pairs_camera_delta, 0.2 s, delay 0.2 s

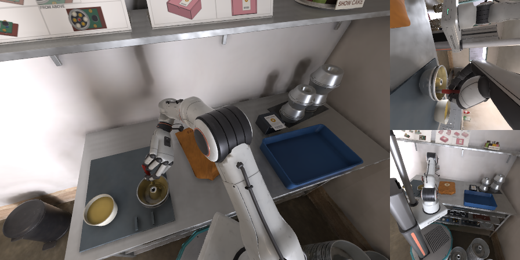R -195 186 682, -61 76 22, 47 57 -68, 7, tips 21 50 177, 33 79 179, 9 79 179, -14 61 79, -32 60 72. Base. Head 26 50. Camera 1645, 0 -64 -77

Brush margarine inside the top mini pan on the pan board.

position x=-31 y=-21 z=-35 grip=-7 thumb thumb_x=+4 thumb_y=+26 thumb_z=-9 index index_x=-3 index_y=-16 index_z=-7 middle middle_x=-1 middle_y=-9 middle_z=-5 ring ring_x=+0 ring_y=+0 ring_z=+0 little little_x=+1 little_y=+0 little_z=+0 | base forward=+0 left=+0 turn_left=+0.0
